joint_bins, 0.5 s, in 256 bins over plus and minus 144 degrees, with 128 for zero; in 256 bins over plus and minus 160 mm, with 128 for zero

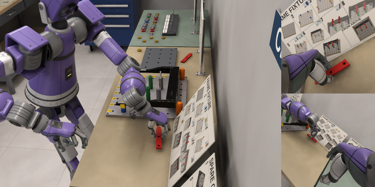R joints 83 102 -76 114 118 -38 -38, 392 -380 164, 14 10 -98, 80 57 17, 62, tips 15 8 124, 23 85 125, 6 85 126, -10 41 66. L joints 69 0 -63 72 8 -95 82, 557 -35 12, 0 0 -100, -88 -47 0, 19, tips 15 -29 124, 23 -63 125, 6 -63 125, -10 -40 61. Torso joints 495. Base. Camera 1055 -949 924, -45 70 -55, 86 50 -6

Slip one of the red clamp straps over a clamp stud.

128 128 128 128 128 128 128 163 128 128 128 128 128 128 128 128 128 128 128 128 131 139 131 147 138 126 114 12 128 128 128 128 128 128 128 128 128 128 127 125 128 128 128 128
